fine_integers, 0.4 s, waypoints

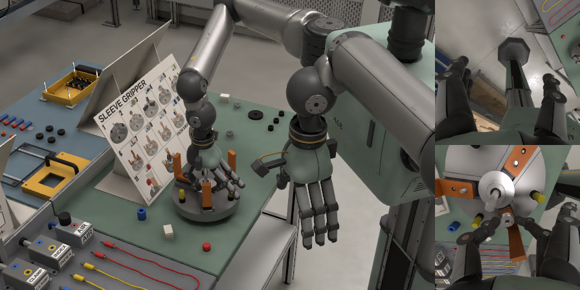R 323 -362 102, -3 2 -100, -82 56 4, 24, tips 0 -22 144, 23 94 137, 0 19 146, -23 90 139. L 311 129 439, 0 0 -100, 0 -100 0, 126, tips 0 76 145, 23 -74 147, 0 -74 147, -23 -74 147. Base. Camera 694 789 1119, -27 -76 -59, -94 34 -1
32330,-36209,10232,14556,-27600,-494,2356,0,-2189,14417,2303,9392,13652,0,1937,14591,-2303,9042,13881,31103,12889,43919,31415,14,-40,12610,0,7575,14486,2303,-7408,14653,0,-7408,14653,-2303,-7408,14653,0,0,0

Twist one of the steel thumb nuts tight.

32299,-36226,10282,23378,-20514,-390,2142,0,-2156,14521,2303,10248,12884,0,1867,14689,-2303,10244,12892,31089,12901,43932,31406,12,-16,12610,0,7575,14485,2303,-7410,14652,0,-7410,14652,-2303,-7409,14652,-16,-4,-7
